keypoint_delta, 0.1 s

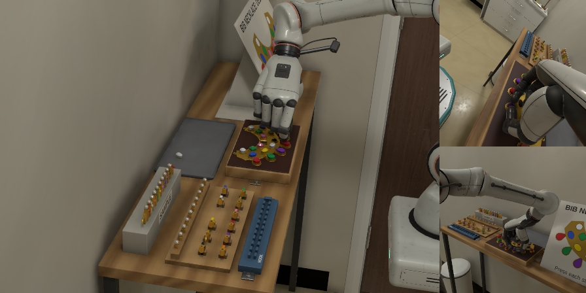R 188 799 1606, 1 100 0, -25 0 -97, 0, tips 24 50 154, 26 81 157, 9 62 96, -14 58 86, -31 58 77. Base. Camera 1685, 2 46 89, 100 -4 0

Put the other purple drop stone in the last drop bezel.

R500500500502501505499501496t500497500i500501500m500500500r500500499l500500500 B500500500
